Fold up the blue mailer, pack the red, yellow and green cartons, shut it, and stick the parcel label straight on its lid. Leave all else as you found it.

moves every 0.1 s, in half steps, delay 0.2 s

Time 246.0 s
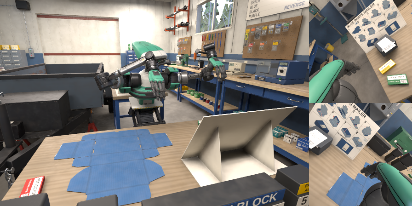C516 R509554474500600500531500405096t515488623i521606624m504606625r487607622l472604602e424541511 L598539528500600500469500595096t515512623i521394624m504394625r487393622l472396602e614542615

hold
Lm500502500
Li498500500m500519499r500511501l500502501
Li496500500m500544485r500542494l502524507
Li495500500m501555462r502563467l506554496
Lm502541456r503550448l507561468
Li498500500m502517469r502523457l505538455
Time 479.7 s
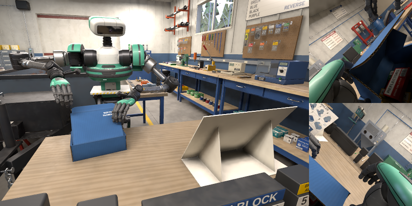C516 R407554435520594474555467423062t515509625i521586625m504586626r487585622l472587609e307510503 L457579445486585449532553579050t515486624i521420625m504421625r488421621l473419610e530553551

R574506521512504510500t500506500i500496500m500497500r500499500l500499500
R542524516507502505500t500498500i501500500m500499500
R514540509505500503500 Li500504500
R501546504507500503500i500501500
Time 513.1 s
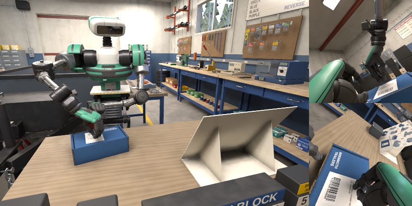C516 R435585425499600506599500517000t512544620i525551626m502557627r488551622l472553609e354520474 L430577457540548422468587537010t515471624i516436626m507457574r490459566l479461560e484574538

R488528521t504520490i495490495m502492496 L553458546e542514567
R495532507t502504499i499496498m501497499 L547462541e538504547
R500524500t502495504i503498499m501499500 L537472529
R500508498t502488508i505503501m502501501 L524482517
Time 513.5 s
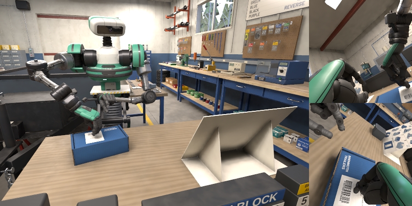C516 R432588431499600506599500517000t511561614i518544623m501553625r488551622l472553609e349522475 L441567467540548422468587538010t515471624i516436626m507457574r490459566l479461560e494576550

R498492500t499483509i502507502m501503502 L512492508
R495476503t498484508i501506501
R491472514
R485480528i501504500
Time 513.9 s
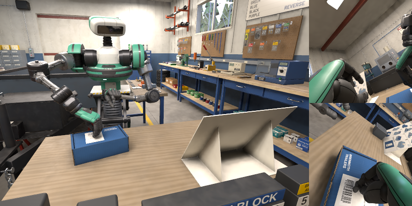C516 R432589431499600506599500517000t514560617i524546623m503553625r488551622l472553609e349522475 L446564471540548422468587537010t515471624i516436626m507457574r490459566l479461560e497575551

R483498536t497486506e463488510
R483512534i502503501
R488526521t496486505
R495534507
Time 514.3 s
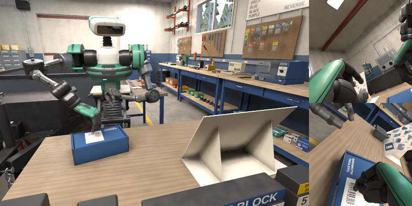C516 R429585435499600506599500517000t514558618i524548622m503553625r488551622l472553609e343519477 L446564471540548422468587537010t515471624i516436626m507457574r490459566l479461560e497575551

R500524500
R500506498i501501501
R493482495t495483505i502505502m499508502r499505500l499504500
R488456490t495473506i502516503m499511502r500508500l499511501
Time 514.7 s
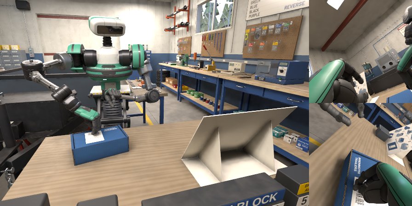C516 R428589438499600506599500517000t515556619i525548623m503551624r488551622l472553609e341521478 L446564471540548422468587537010t515471624i516436626m507457574r490459566l479461560e497575551

R472442475t495469505i502517502m499514502r500517500l500514500
R454444465t499478502i500517501m501514501e482474504
R435448450i499510500m501509500l501507499e484476503
R425454442t502496500i498505500r500504500l501506500e487482505
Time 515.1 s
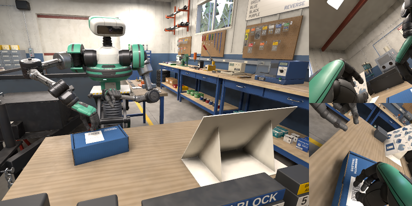C516 R423581434499600506599500517019t510529625i527563626m502564626r487563622l472565610e338517478 L446564471540548422468587537010t515471624i516436626m507457574r490459566l479461560e497575551

R424460440t502500500e494486501
R431464445t502501500i498499500l500502500
R446470458t502501500i497499500m500499500
R466480472
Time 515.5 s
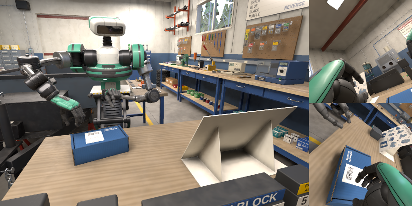C516 R408571423499600506599500517033t512523625i525571626m503570626r487570622l473572609e337514479 L446564471540548422468587537010t515471624i516436626m507457574r490459566l479461560e497575551

R483490487
Rt501500500i499500500
hold
Rt501501500i499499500
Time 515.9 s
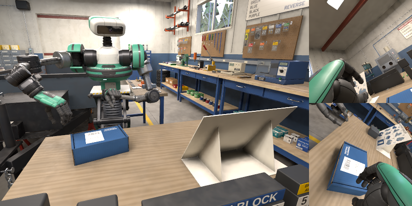C516 R401568418499600506599500517031t514524625i522570626m503570626r487570622l472572609e337513478 L446564471540548422468587537010t515471624i516436626m507457574r490459566l479461560e497575551

hold
hold
L500500502
L500498502
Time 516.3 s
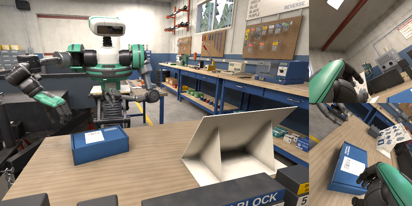C516 R401568418499600506599500517030t514524625i521569626m503570626r487570622l472572609e337513478 L446564471540548422468587537010t515471624i516436626m507457574r490459566l479461560e497575551

hold
hold
hold
hold
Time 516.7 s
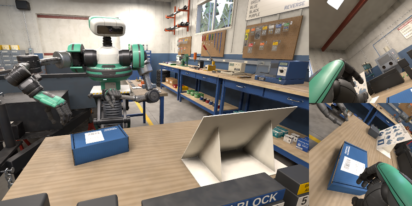C516 R402568418499600506599500517030t514524625i521569626m503570626r487570622l472572609e337513478 L446564471540548422468587537010t515471624i516436626m507457574r490459566l479461560e497575552

done
